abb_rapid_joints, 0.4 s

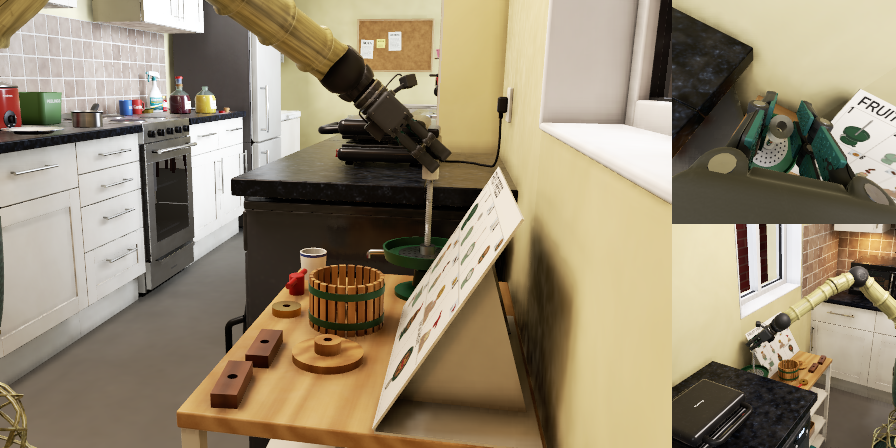R joints 136 -7 40 78 -80 -40 81, 946 171 270, 75 1 -66, 1 -100 0, 29. Torso joints 422. Camera 759 -982 400, 1 98 -22, 100 0 1
MoveAbsJ [135.8,-6.5,39.8,78.0,-79.9,-40.5,80.7], vmax, fine, tool0;
g_MoveTo 28.7;
Set_torso [422.3];

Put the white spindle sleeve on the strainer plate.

MoveAbsJ [134.8,-7.6,38.0,79.6,-83.5,-38.4,85.8], vmax, fine, tool0;
g_MoveTo 19.8;
